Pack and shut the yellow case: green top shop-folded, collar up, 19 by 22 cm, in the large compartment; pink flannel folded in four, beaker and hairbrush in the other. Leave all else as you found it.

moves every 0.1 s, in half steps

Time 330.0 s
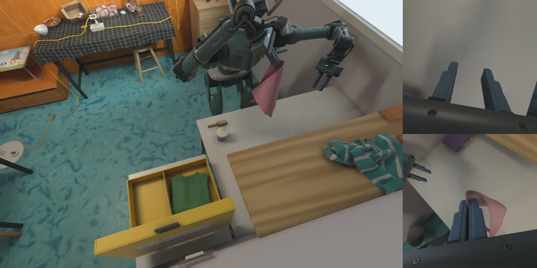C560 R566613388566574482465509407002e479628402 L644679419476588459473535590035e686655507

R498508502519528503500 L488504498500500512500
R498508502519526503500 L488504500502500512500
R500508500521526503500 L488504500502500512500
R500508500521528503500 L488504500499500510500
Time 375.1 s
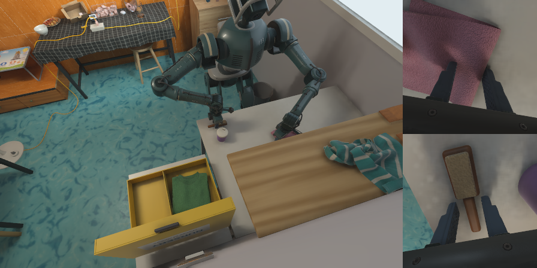C560 R515739405500600500527500404033e442667418 L607741379508599506418510443038e647677437

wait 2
R500500500500500500466 L498506500500500500490
L498506500500500500490
L498506500500500500490
L504504501502500498490
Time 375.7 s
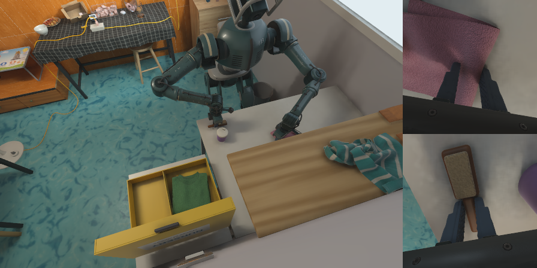C560 R515739405500600500527500404015e442667418 L607741379508600506418510443028e646677436

L504504501502500500490
L502504502500500500490
L502504502500500500491
L502506502500500500494
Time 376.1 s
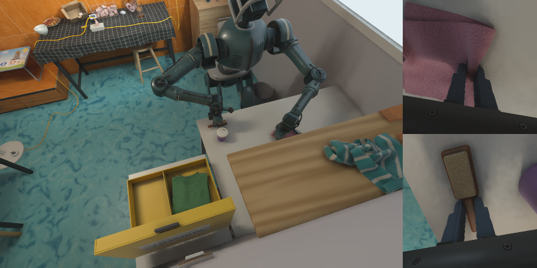C560 R515739405500600500527500404015e442667418 L607741379508599506418510443013e646677436

L502504502500500500494
L502506500500500500495
L502506500500500500495
L500508500500500500495
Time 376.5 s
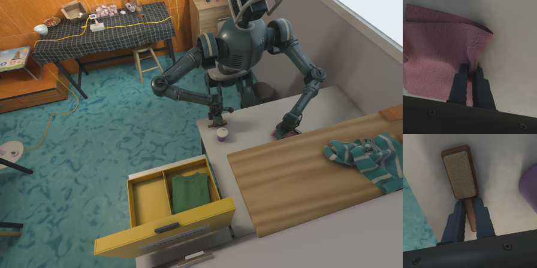C560 R515739405500600500527500404015e442667418 L607741379508599506418510443009e647677436

L500508500500500500495
hold
hold
R500484498 L505492503
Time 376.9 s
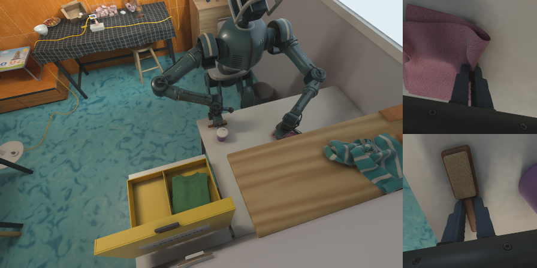C560 R515739405500600500527500404015e442667418 L607741379509599506418510443005e646677436

R500468498 L509474507
R500462500 L511464506
R502462500 L509462507
R502462500 L509462507
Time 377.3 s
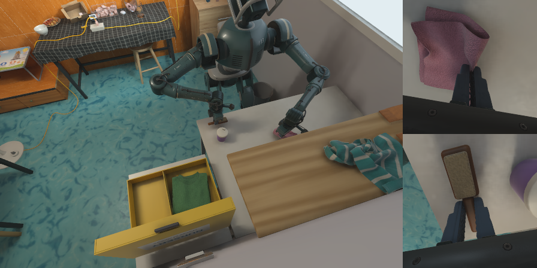C560 R515731405500600500527500404015e441665418 L609733381508599506418510443004e650674438

R500464500 L509464507502500500490
R498478500 L507478503
R500494500 L500494500500500500500
L500500500
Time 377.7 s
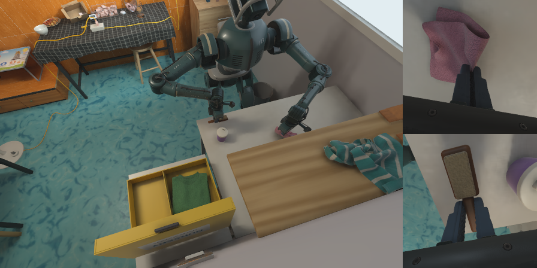C560 R515727405500600500527500404015e441663419 L610729381508599506418510444004e651672438

hold
hold
hold
R498474498 L516472510498500502500e522480511
R496446499e493476505 L529444520497500505500
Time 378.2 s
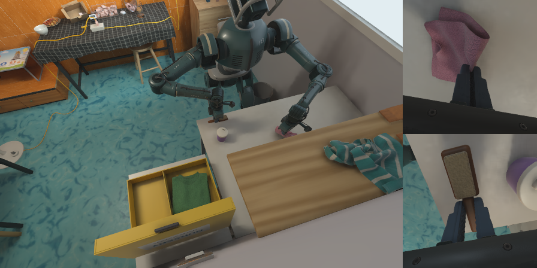C560 R514725405500600500527500404015e440663419 L612727382508600505418510443004e653670439

R496440499e493474505 L530436522497500507500
R496450499e496482503 L521442517497502507500
R493458497e497488505 L510448511498512502500
R493462495e497486505 L501454508502524500500e505486503
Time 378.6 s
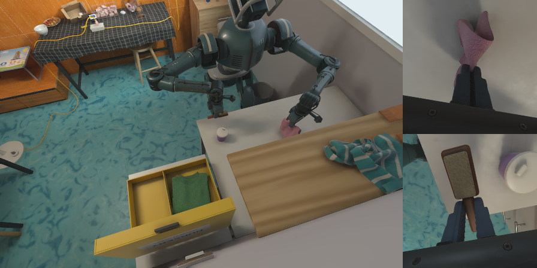C560 R513713405500600500528500404015e439658420 L617714386504600503416505447004e660665444

R493466493 L497458505502530498500e500480498
R493470491 L496462503500532498500
R493472491 L496462503500532498500
R495474491 L494466503502530500500
